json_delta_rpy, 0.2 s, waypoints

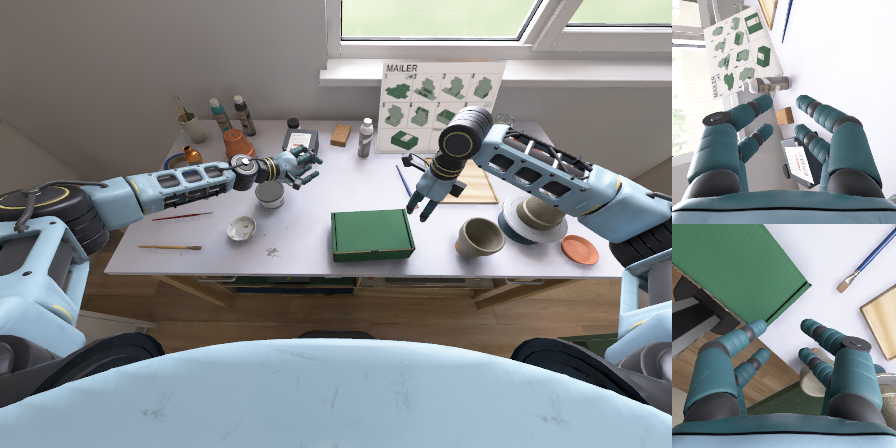R 447 -215 924, 0 0 -100, 77 -63 0, 34, tips 19 -25 131, 19 25 131, -19 25 131, -19 -25 131. L 619 76 899, 57 -70 -43, -30 31 -90, 23, tips 19 20 131, 19 -19 131, -19 -20 131, -19 20 131. Base. Head 1 60. Camera 121 1 1395, 50 1 -86, 1 -100 0

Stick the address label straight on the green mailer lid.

{"right": {"position": {"x": 18.5, "y": -27.9, "z": 4.4}, "rotation": {"roll": 0.1, "pitch": -0.4, "yaw": -15.0}, "thumb": {"thumb_x": 0.0, "thumb_y": -0.2, "thumb_z": 0.0}, "index": {"index_x": 0.0, "index_y": 0.4, "index_z": 0.1}, "middle": {"middle_x": 0.0, "middle_y": 0.4, "middle_z": 0.1}, "ring": {"ring_x": 0.0, "ring_y": 0.1, "ring_z": 0.2}}, "left": {"position": {"x": 28.9, "y": 24.1, "z": -5.2}, "rotation": {"roll": -2.1, "pitch": -4.2, "yaw": 16.6}, "thumb": {"thumb_x": 0.0, "thumb_y": 0.2, "thumb_z": 0.0}, "index": {"index_x": 0.0, "index_y": -0.3, "index_z": 0.1}, "middle": {"middle_x": 0.0, "middle_y": -0.4, "middle_z": -0.4}, "ring": {"ring_x": 0.0, "ring_y": 0.3, "ring_z": 0.1}}, "base": {"forward": 0.0, "left": 0.1, "turn_left": 0.0}}
